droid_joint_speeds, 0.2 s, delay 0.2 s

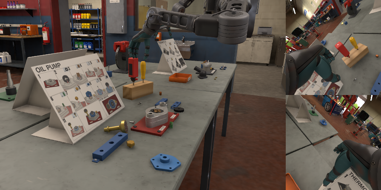R joints 14 147 -40 142 83 -8 47, 355 -418 310, 0 0 -100, 100 0 0, 96, tips 15 -12 123, 21 106 124, 4 106 125, -13 107 122. L joints 29 71 -33 127 70 -59 1, 468 243 250, 8 2 -100, -72 69 -4, 58, tips 15 -12 125, 21 -84 125, 4 -85 125, -12 -85 121. Torso joints 441. Base. Camera 364 1449 417, 7 -95 -29, -100 -8 1

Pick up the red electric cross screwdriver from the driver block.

[0.00, 0.00, 0.00, 0.00, 0.00, 0.00, 0.00, 0.00, 0.000, 0.000, 0.000, 0.000, 0.000, 0.000, 0.000, 0.000, 0.000, 0.000, 0.000, 0.000, 0.43, -0.78, -0.31, -0.32, -0.41, -0.47, 0.41, 0.37, 0.000, 0.000, 0.000, 0.000, 0.000, 0.000, 0.000, 0.000, 0.000, 0.000, 0.000, 0.000, 0.000, 0.000, 0.000, 0.00]
